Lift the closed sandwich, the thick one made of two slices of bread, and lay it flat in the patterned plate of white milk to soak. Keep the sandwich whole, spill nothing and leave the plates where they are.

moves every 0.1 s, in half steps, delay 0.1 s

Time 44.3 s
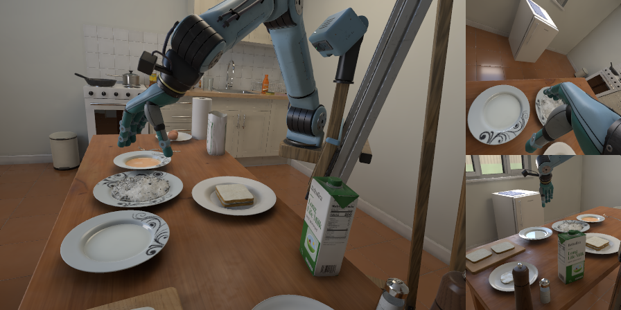C518 R458545381500600500409500541096t515488623i521606624m504606625r487607622l472604602e532459448

R502498501
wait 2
Re499494497
hold
R502498501e498486495
Re498484493
Re499480491
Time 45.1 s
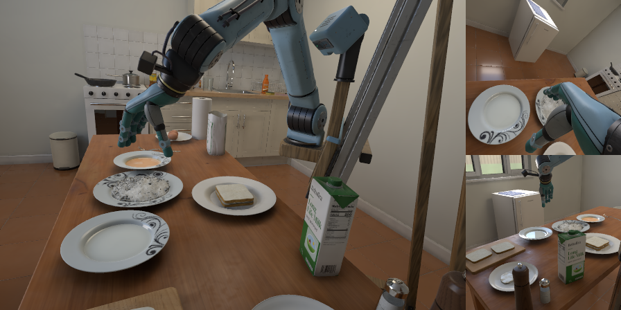C518 R458545381500600500409500541096t515488623i521606624m504606625r487607622l472604602e531458447

R502500501e497480490
Re497478490
Re496476488
Re496472488
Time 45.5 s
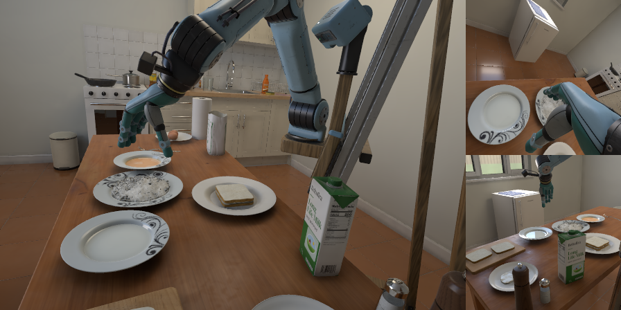C518 R458545381500600500409500541096t515488623i521606624m504606625r487607622l472604602e531454446

Re495470485
Re495468485
Re495468483
Re494468481
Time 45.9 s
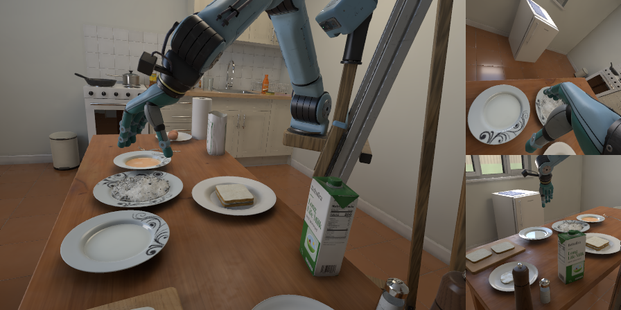C518 R458545381500600500409500541096t515488623i521606624m504606625r487607622l472604602e530450443

Re494466481
Re494466481
Re494468481
Re494470481
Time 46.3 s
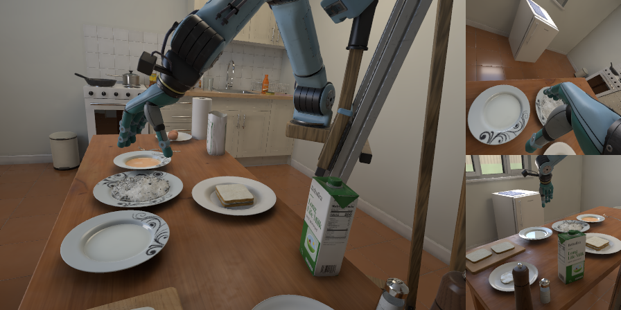C518 R458545381500600500409500541096t515488623i521606624m504606625r487607622l472604602e529444440

Re494470481
Re495470479
Re495470479
Re495470479
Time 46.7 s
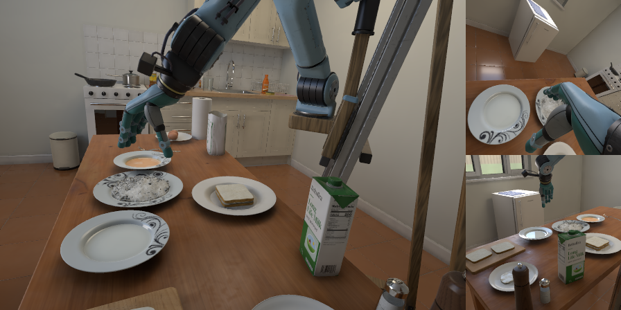C518 R458545381500600500409500541096t515488623i521606624m504606625r487607622l472604602e528439437

Re493472478
Re493472478
Re493472478
Re493472478
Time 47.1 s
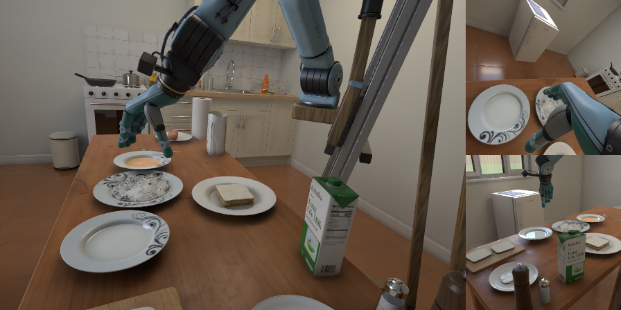C518 R458545381500600500409500541096t515488623i521606624m504606625r487607622l472604602e527435433

Re494474476
Re496474477
Re496476477
Re495476479
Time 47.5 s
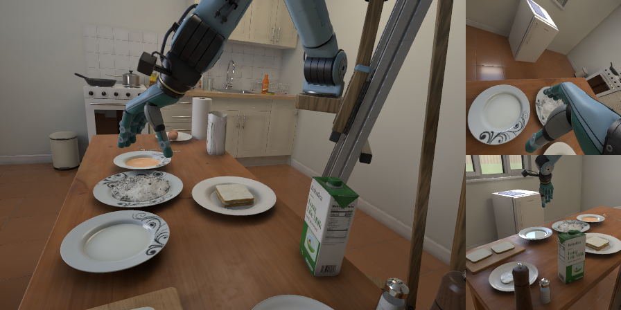C518 R458545381500600500409500541096t515488623i521606624m504606625r487607622l472604602e526430430

Re495478479
Re495478479
Re496482482
R502496501e497484484
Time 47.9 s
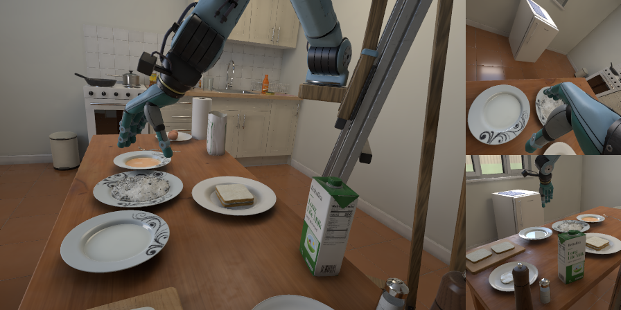C518 R458545381500600500409500541096t515488623i521606624m504606625r487607622l472604602e525427426

Re499486487
Re498488489
Re499490491
Re498492493
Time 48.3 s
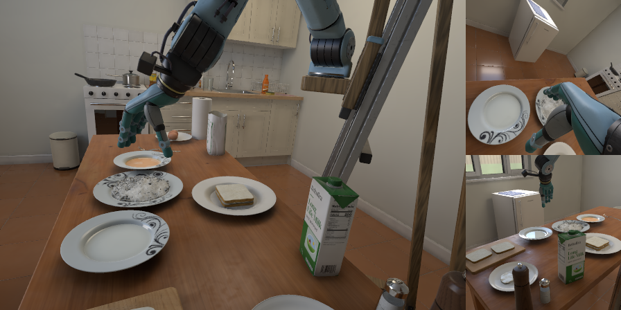C518 R458545381500600500409500541096t515488623i521606624m504606625r487607622l472604602e525424424

R502496501
Re500492496
hold
hold
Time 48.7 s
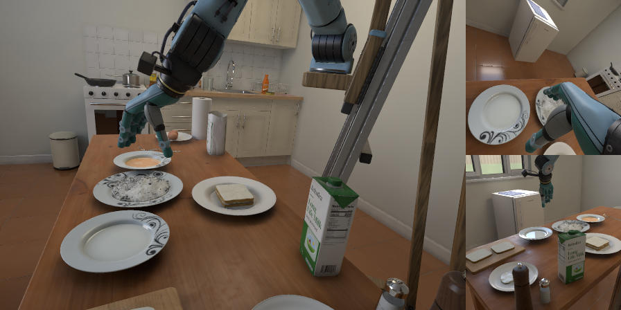C518 R458545381500600500409500541096t515488623i521606624m504606625r487607622l472604602e525423423

hold
hold
Rt500496498i501506497m500507499r499506498l499503498
Rt499488495
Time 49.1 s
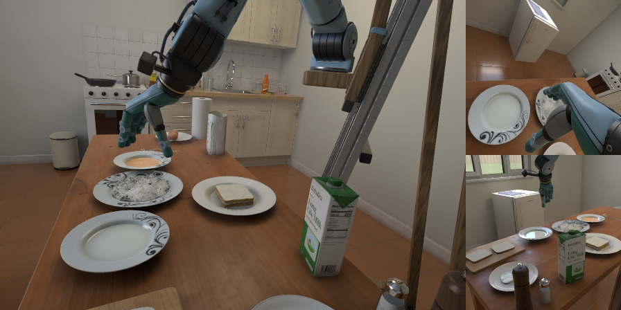C518 R458545381500600500409500541096t515488623i521606624m504606625r487607622l472604602e525423422

hold
hold
hold
hold
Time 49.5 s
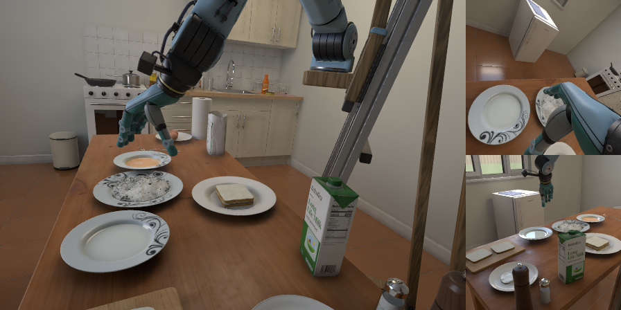C518 R458545381500600500409500541096t514477618i522607624m504613624r487612620l471605602e525423422

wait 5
R503494503
hold
hold
hold
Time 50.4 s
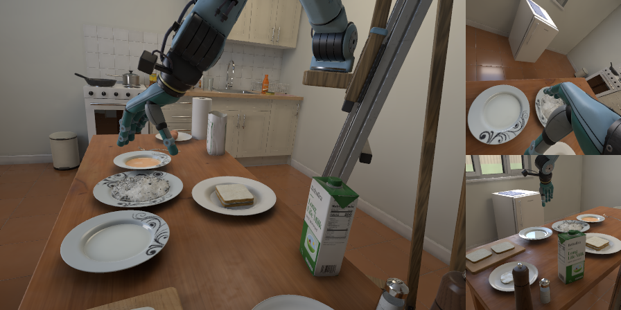C518 R458545381500600500409500541096t514476618i522607624m504613624r487612620l471606601e525423422

hold
R508502507498496495500
R515506516496492488500
R524512532493484478500
R533516544490478471500
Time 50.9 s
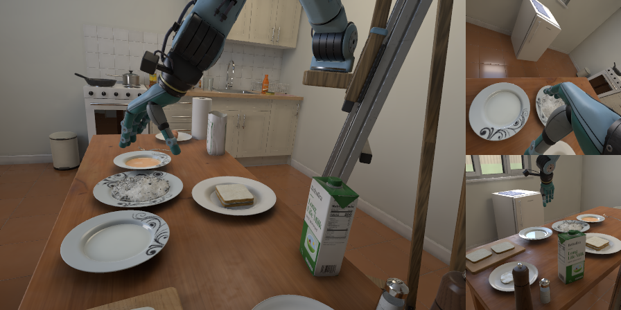C518 R459546382504600499408504539096t514476618i522608623m504613624r487612620l471606601e524422424

R539518551485472467500
R544520555480470467500
R547522558479470469500
R551524559478470473500
